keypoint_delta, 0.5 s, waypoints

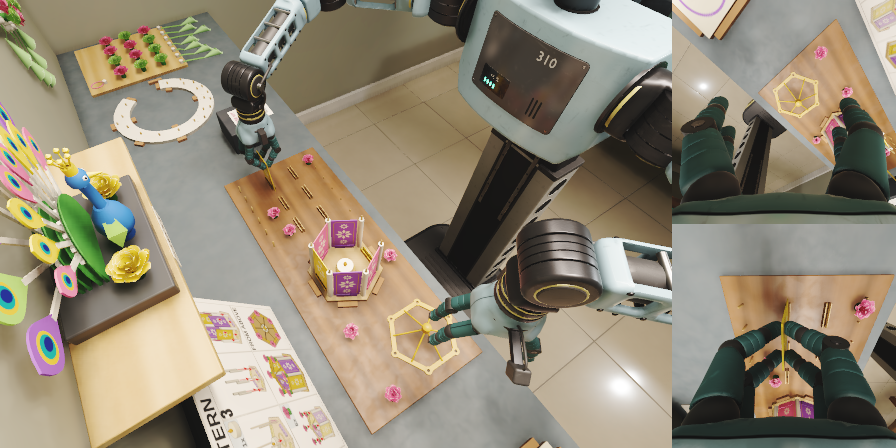R -186 677 651, 0 100 -1, 85 0 53, 0, tips 19 -8 131, 19 7 131, -19 7 131, -19 -7 131. L 211 539 168, 0 100 0, -98 0 18, 112, tips 19 66 131, 19 -66 131, -19 -66 131, -19 66 131. Base. Camera 789, 0 83 56, 100 0 0

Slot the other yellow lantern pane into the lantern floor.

R529446476t500509495i500484492m500483491r500517491 L500500500
